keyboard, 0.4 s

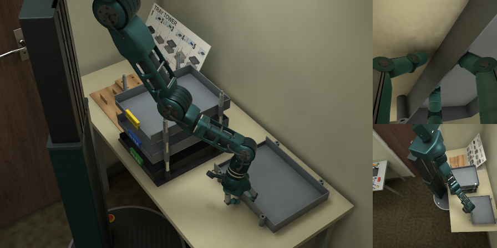R 192 1342 1059, 27 94 19, 78 -33 53, 28, tips 0 -21 152, 20 12 152, -20 12 153. Base. Camera 1363, 0 68 73, 100 0 0

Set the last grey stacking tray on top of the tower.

> x9 thumb 0 4 0 index -4 -3 0 middle 4 -3 0
